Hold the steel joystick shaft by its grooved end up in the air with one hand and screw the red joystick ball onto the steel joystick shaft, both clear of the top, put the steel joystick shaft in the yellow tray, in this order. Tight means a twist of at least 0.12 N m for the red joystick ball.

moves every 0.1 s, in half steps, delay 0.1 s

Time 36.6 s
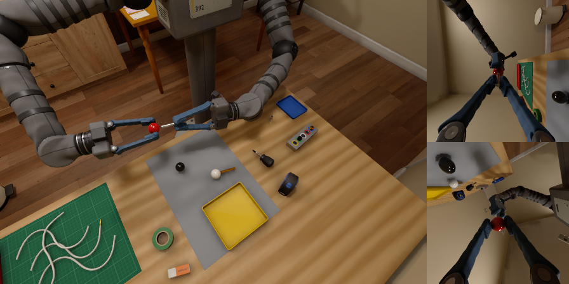C559 R456622335594509534472460587032e364571375 L469623339406491467507590457007e571628434

R500498500628512545500 L500502500372486455500
R500498500628512545500 L500502500372486455500
R500498500628512545500 L500500500370488452500
R500498500628512545500 L500500498370488452500
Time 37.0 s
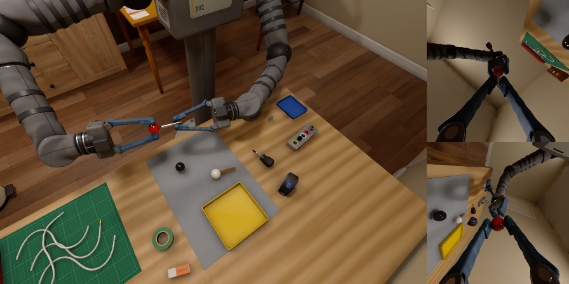C559 R456622335594509534497406534032e364571375 L469623339406491466530530410007e567632437

R500498500628512545500 L500502498370488452500
R500500502628512545500 L500502500372486453500
R500498502620512543500 L500502500378486455500
R500498502585508529500 L500502500415490469500
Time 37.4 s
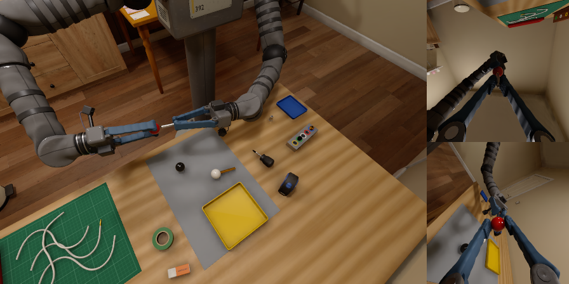C559 R456622335594509534523412459032e364571376 L469623339406491466534450420007e563634438

R500498500545504515500 L500500498455496483500
hold
hold
hold
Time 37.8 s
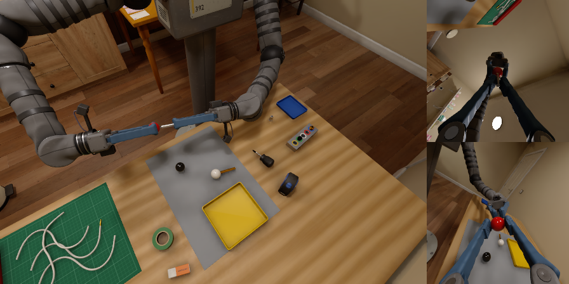C559 R456622335594509534530429436032e364571375 L469623339406491466529427439007e563635438

R500500500500500500514
hold
hold
hold
hold
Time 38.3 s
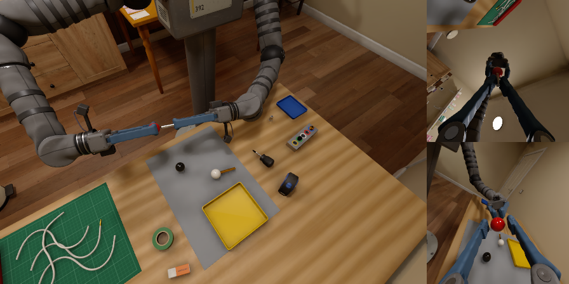C559 R456622335594509534530429436047e364571376 L469623339406491466529427439007e563635438

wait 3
R500500500492498497500 L500500502506500503500
R500500500457496484500 L500500502543504516500
R500500500417492469500 L500500500583508531500
R500500500388490458500 L500498500614512542500
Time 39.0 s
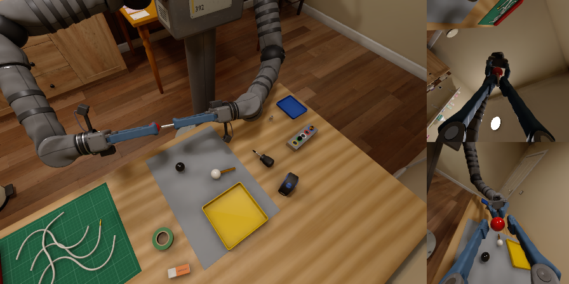C559 R456622335594509534527420446047e364571375 L469623339406491466532437429007e564634438

R500500500376488455500 L500498500624512547500
R500500500374488455500 L500500500628512547500
R500500500374488455500 L500500500628512547500
R500500500374488453500 L500500500628512547500
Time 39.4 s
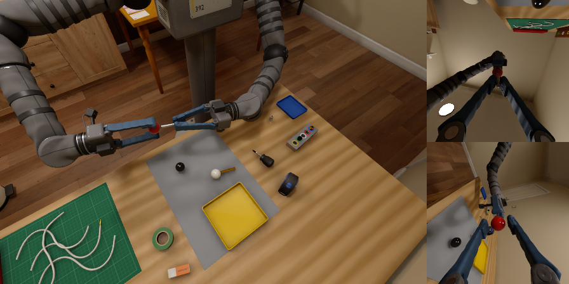C559 R456622335594509534503401516047e364571375 L469623339406491466533511406007e566632436

R500500500372488453500 L500502500628512545500
R500500500372488453500 L500500500628512545500
R500500500372488455500 L500498500630512548500
R500500500372488455500 L500500500630512548500
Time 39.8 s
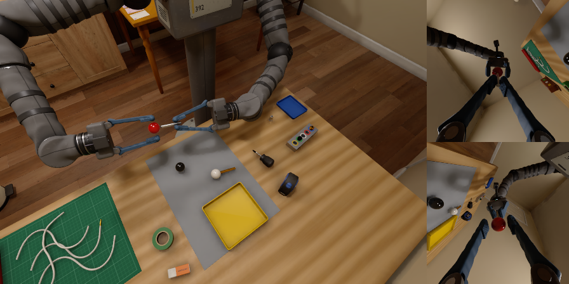C559 R456622335594509534476443579047e364571375 L469623339406491466514580442007e570629435

R500500500372488453500 L500500500630512548500
R500500500374488453500 L502500500628512547500
R500500500374488453500 L502500500628512547500
R500500500374488453500 L500500500628512547500
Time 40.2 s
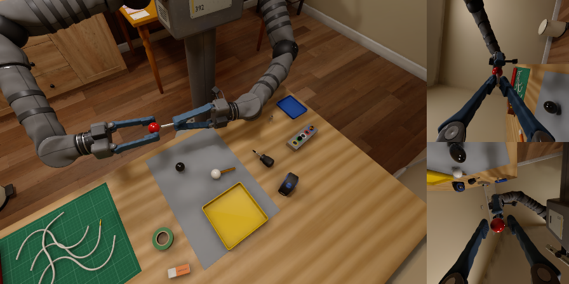C559 R456622335594509534465521591047e364571375 L469623339406491466485598515007e574624432

R500500500372488453500 L500500500630514548500
R500500500372488453500 L500500500630514546500
R500500500372488453500 L500500500630514546500
R500500500374488453500 L500500500628512545500
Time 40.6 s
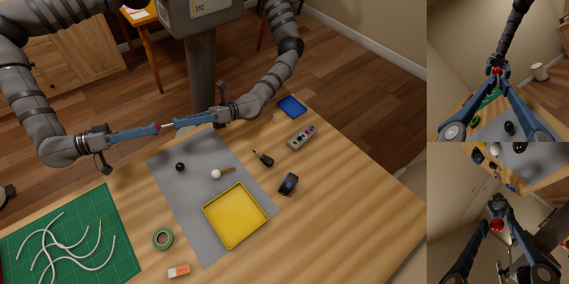C559 R456622335593509534475585546047e364571375 L469623339406491466467551579007e578618429

R500500500374490453500 L500500500628512547500
R500500500374490453500 L500500500628512547500
R500500500372488453500 L500500500628512547500
R500500500372488453500 L500500500628512545500
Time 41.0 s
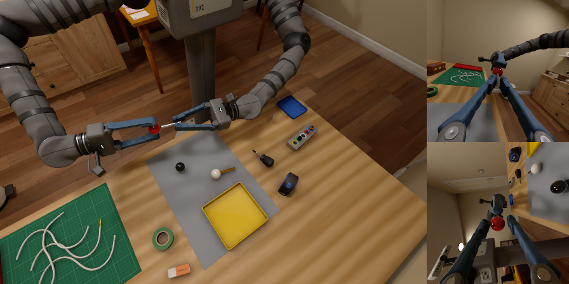C559 R456622335594509534501596472047e364571375 L469623339406491466470472591007e580612426

R500500500372488453500 L500500500628512547500
R500500500374488453500 L500498500628512547500
R500500500374488453500 L500498500630512548500
R500500500372488453500 L500498500630514548500
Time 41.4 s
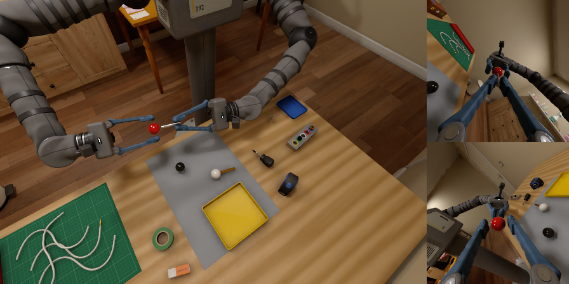C559 R456622335594509534527546415047e364571375 L469623339406491466492411544007e582604422

R500500500380490455500 L500500500622512545500
R500500500415492469500 L500502500585508531500
hold
L500500500
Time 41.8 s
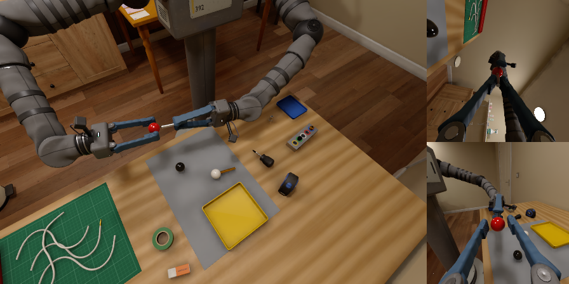C559 R456622335594509534535480408047e364571375 L469623339406491466516403481007e582598419

hold
L500500500500500500500
R500500500500500500460
R500500500500500500460
R500500500500500500460
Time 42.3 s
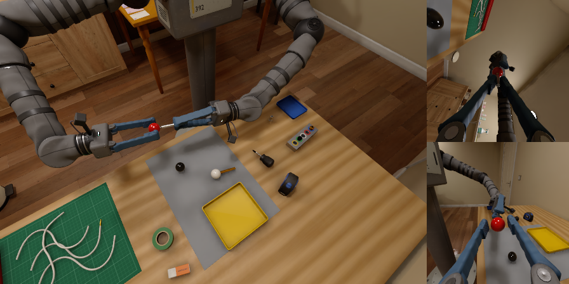C559 R456622335594509534535477409047e364571375 L469623339406492466517404478007e582598419

hold
R500500500500500500466
hold
hold
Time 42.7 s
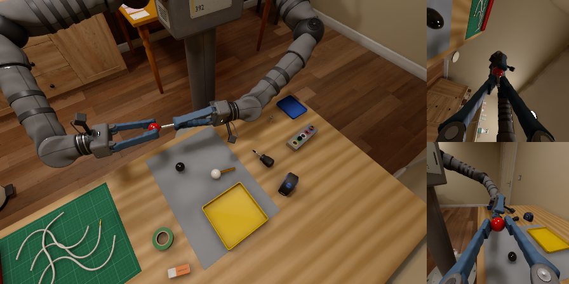C559 R456622335593509534536477409032e364571375 L469623339406492466517404478007e582598419

hold
R500500500506502503500 L500498500494500499500
R500500500543504514500 L500498500457496486500
R500500500583508531500 L500498500417492469500
R500500500612510542500 L500500500386488458500
R500500500622512547500 L500500500374488455500
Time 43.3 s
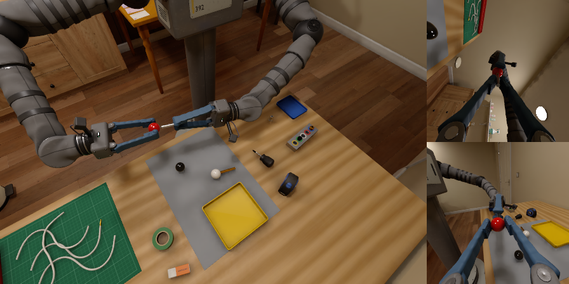C559 R456622335593508535534509406032e364571375 L469623339406492466506401508007e582602421

R500500500626512547500 L500500500372488455500
R500502500626514549500 L500500500372488455500
R500502500628512549500 L500500500372486455500
R500502500626512549500 L500498500372486453500
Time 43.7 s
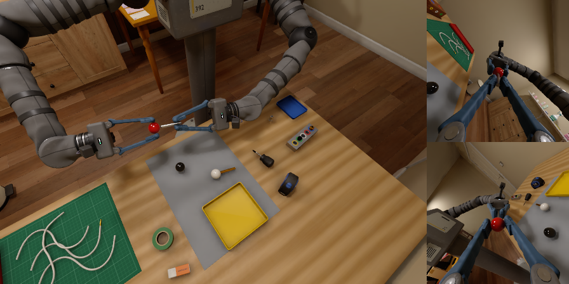C559 R456622335594508535516578440032e364571375 L469623339406491467479437575007e580610425

R498502498626512549500 L500498500372486453500
R500502498626512549500 L500498500370488452500
R498504500625512551500 L500498500370488452500
R498504500625512551500 L500498500370488454500
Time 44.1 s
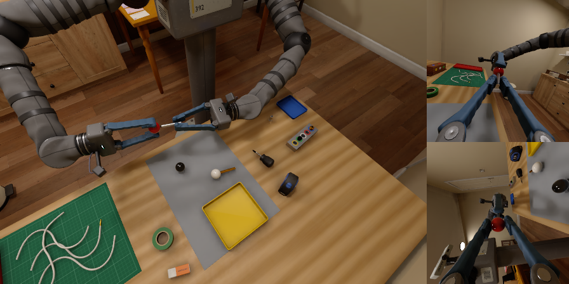C559 R456622335594507534488599511032e364572375 L469623339406491466465514593007e578617428

R498504500627512551500 L500498500372488455500
R498504500628510549500 L500498500372488455500
R500502502628510549500 L500498500372488455500
R500502502626510549500 L502500500370486454500
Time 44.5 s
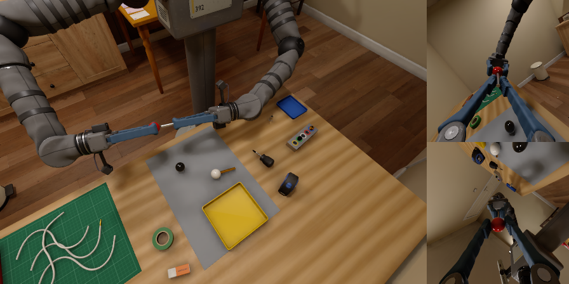C559 R456622335594508534468557576032e364571375 L469623339406491467474582551007e575623431

R500500502626510549500 L502500498370486454500
R500500500628510547500 L500500498370486454500
R500500500628510547500 L500500498372486453500
R500500502628510545500 L500502500372486453500
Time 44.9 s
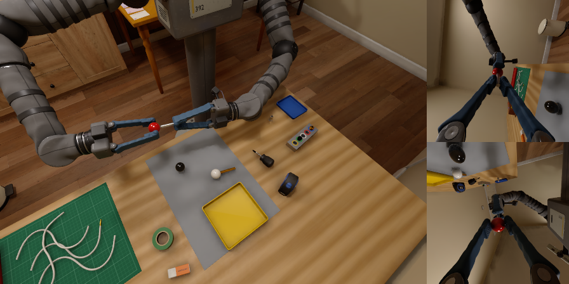C559 R456622335594509534469479593032e364571376 L469623339406491466500597475007e571628434

R500500502628512545500 L500502500372488453500
R500500502628512545500 L500502500372488455500
R500498500628512545500 L500500498370488454500
R500498500628510545500 L500502500370488452500
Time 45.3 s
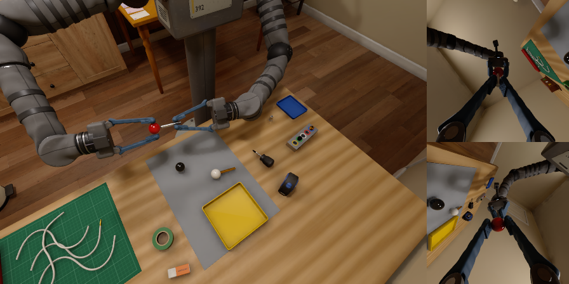C559 R456622335594509533490415551032e364571376 L468623339406491466526549417007e567632436

R500498500628510545500 L500502500370488452500
R500498500628512545500 L500502500372488453500
R500498500628512545500 L500502500372488453500
R500498500620512543500 L500502500378488455500
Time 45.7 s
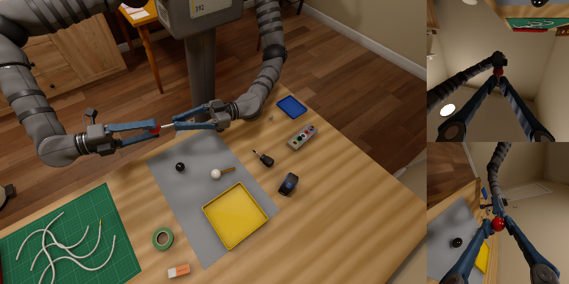C559 R456622335593510534518404477032e364571376 L469623339406491466535469412007e564634437

R500498500585508529500 L500502500413490469500
hold
R500498500516502504500
hold
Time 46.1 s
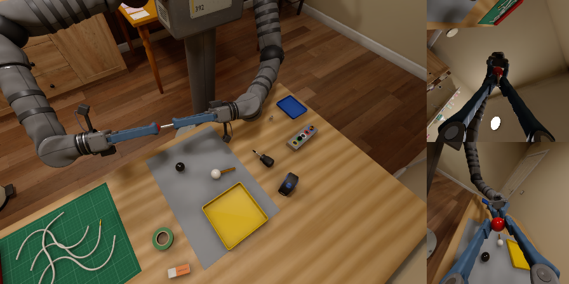C559 R456622335593509535531429437032e364571375 L468623339406491466530427438007e562635438

hold
L500500500500500500500
R500500500500502498514
hold
hold
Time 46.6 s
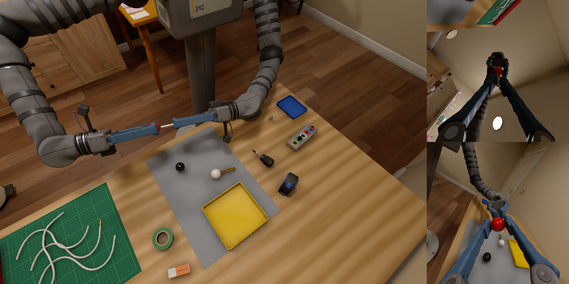C559 R456622335593509534530430436032e364571376 L469623339406491466529427439007e562635438

hold
hold
R500500500500500500500
hold
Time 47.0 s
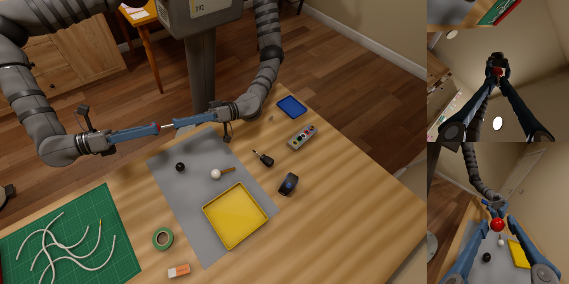C559 R456622335594509534530429436046e364571376 L468623339406491466529427439007e562635438

hold
R500500500492498497500 L500500500506502503500
R500500500457496484500 L500500500543504514500
R500500500417492469500 L500500500583508531500
R500500500388490458500 L502498500614510542500
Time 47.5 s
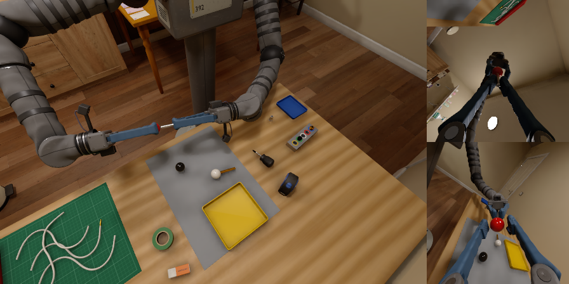C559 R456622335594509534525415453046e364571375 L469623339406491466533444424007e563635438

R500500500376488455500 L500500500624512547500
R500500500374488455500 L500498500628512547500
R500500500374488453500 L500500500628512547500
R500500500374488453500 L500500500630512548500
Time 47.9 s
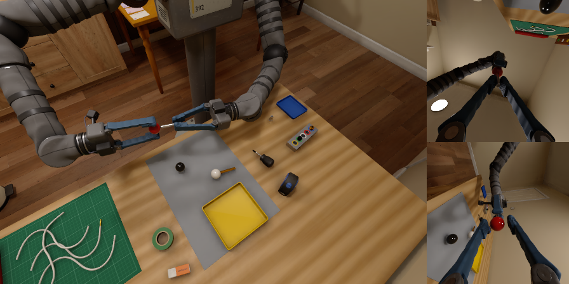C559 R456622335594509534500403526046e364571376 L469623339406491466532521407007e566632437

R500500500372488453500 L500500500628512547500
R500500500372488453500 L500500500630512548500
R500500500372488453500 L500500500628512547500
R500500500374488453500 L500500500630514548500
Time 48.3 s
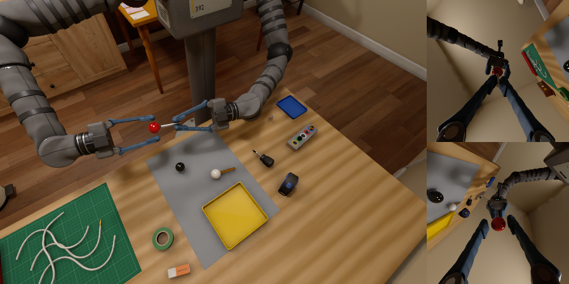C559 R456622335594508534474452584046e364572375 L469623339406491466510586450007e570629435

R500500500374488455500 L500500500628512547500
R500500500372490455500 L502500500630512546500
R500500500372490453500 L502500500628512545500
R500500500372488453500 L500500500628514547500
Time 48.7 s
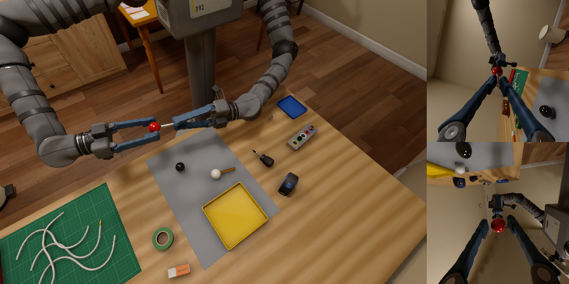C559 R456622335594509534465531589046e364571376 L469623339406491466482595525007e574625433

R500500500374488453500 L498500500628512547500
R500500500374488453500 L500500500630512548500
R500500500372488453500 L500500500630512546500
R500500500372488453500 L502500500630514548500
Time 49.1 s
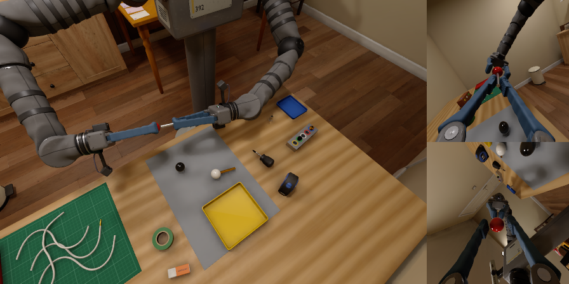C559 R456622335594508534478590538046e364572375 L469623339406491466465542584007e577619430

R500500500372488453500 L500500500628514547500
R500500500374488453500 L500500500628512547500
R500500500374488453500 L500500500628512545500
R500500500374490453500 L500500500628512545500
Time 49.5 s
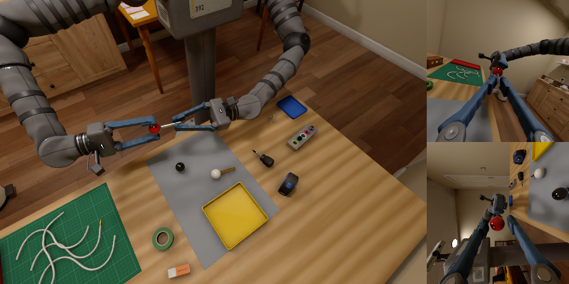C559 R456622335593509534505593463046e364572375 L468623339406491466472462588007e580613426

R500500500372490453500 L500498500628512547500
R500500500372488453500 L500498500628512547500
R500500500372488455500 L500500500630512548500
R500500500372488455500 L500500500630514548500
